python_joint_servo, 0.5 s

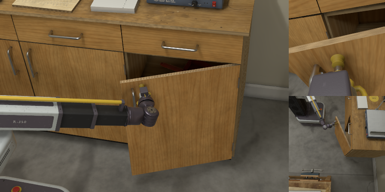R joints 60 70 114 108 92 -84 -109, 554 -497 687, 91 40 0, 40 -91 0, 0. Torso joints 422. Camera -911 -976 2012, 71 23 -67, 25 -97 -6
arm.servo_j([1.053, 1.230, 0.114, 0.108, 1.604, -1.474, -1.911])
arm.gripper.move(0.000)
torso.move(0.422)

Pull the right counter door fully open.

arm.servo_j([1.199, 1.255, 0.141, 0.135, 1.477, -1.845, -1.897])
